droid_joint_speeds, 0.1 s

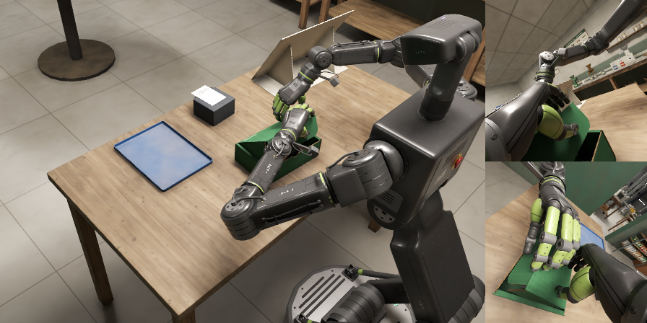R joints 84 37 -88 97 99 -54 -25, 478 -49 943, 2 -1 -100, 18 98 0, 45, tips 15 16 124, 21 76 125, 4 77 125, -13 77 122, -28 79 109. L joints 50 46 -76 118 -58 3 126, 398 -45 966, 15 -76 -63, -33 56 -76, 45, tips 18 -17 125, 21 -77 126, 4 -77 125, -13 -77 122, -28 -79 109. Torso joints 414. Base. Camera -275 984 1921, 49 -53 -69, -70 -71 5

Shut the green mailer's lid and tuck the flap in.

[-0.01, 0.01, -0.01, 0.01, -0.01, 0.01, 0.01, 0.53, 0.000, 0.000, 0.000, 0.000, 0.000, 0.000, 0.000, 0.000, 0.000, 0.000, 0.000, 0.000, 0.000, 0.000, 0.000, -0.14, -0.05, 0.16, -0.09, 0.01, 0.12, -0.09, 0.52, 0.000, 0.000, 0.000, 0.000, 0.000, 0.000, 0.000, 0.000, 0.000, 0.000, 0.000, 0.000, 0.000, 0.000, 0.000, 0.000, 0.000, 0.000, 0.00]
